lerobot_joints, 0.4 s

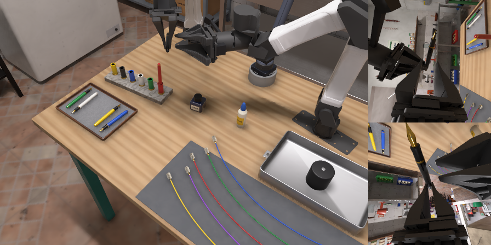R joints 32 6 67 75 80 -16, 356 -96 272, 36 44 -82, -77 64 0, 11. L joints 67 -3 133 -41 128 81, 307 -105 257, 87 -49 2, 9 11 -99, 32. Camera 794 491 766, -42 -51 -75, -75 66 -3
{"right_j1.pos": 31.6, "right_j2.pos": 5.8, "right_j3.pos": 66.5, "right_j4.pos": 74.6, "right_j5.pos": 79.6, "right_j6.pos": -15.9, "right_grip.pos": 14, "left_j1.pos": 67.3, "left_j2.pos": -2.8, "left_j3.pos": 132.6, "left_j4.pos": -41.4, "left_j5.pos": 128.1, "left_j6.pos": 81.0, "left_grip.pos": 43}

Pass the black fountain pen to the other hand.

{"right_j1.pos": 31.4, "right_j2.pos": 5.8, "right_j3.pos": 66.5, "right_j4.pos": 74.2, "right_j5.pos": 80.6, "right_j6.pos": -16.5, "right_grip.pos": 8, "left_j1.pos": 63.3, "left_j2.pos": 3.2, "left_j3.pos": 125.8, "left_j4.pos": -40.2, "left_j5.pos": 123.4, "left_j6.pos": 81.0, "left_grip.pos": 43}
